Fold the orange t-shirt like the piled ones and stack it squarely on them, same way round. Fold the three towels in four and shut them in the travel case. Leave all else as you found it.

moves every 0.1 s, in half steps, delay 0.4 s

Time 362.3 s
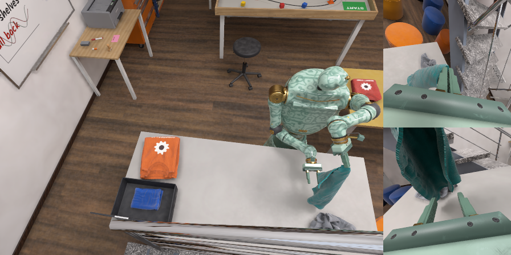C558 R668907387495521402400500505050e625908495 L666797370527564429428465440003e713783442

hold
hold
hold
hold
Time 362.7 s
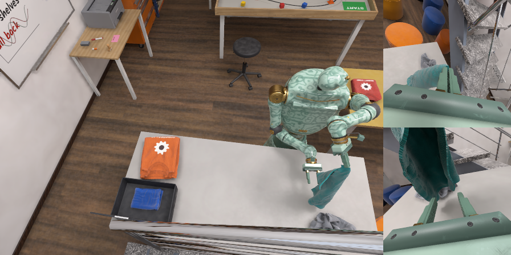C558 R668907387495521402400500505050e625908495 L666797370527564429428465440003e713783442

hold
hold
hold
hold
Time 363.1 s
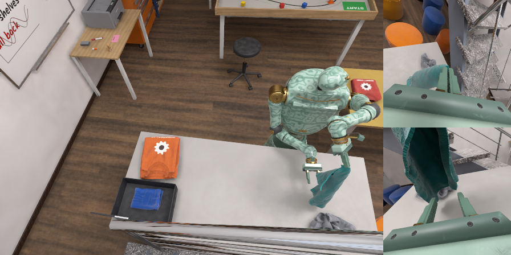C558 R668907387495521402400500505050e625908495 L666797370527564429428465440003e713783442

hold
hold
hold
hold
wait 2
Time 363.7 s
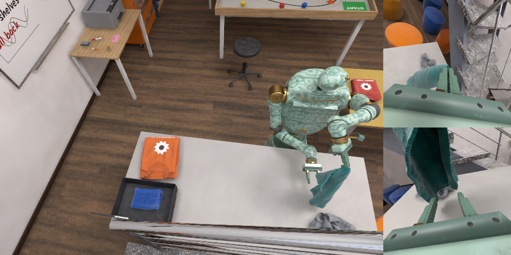C558 R668907387495521402400500505050e625908495 L666797370527564429428465440003e713783442

hold
hold
hold
hold
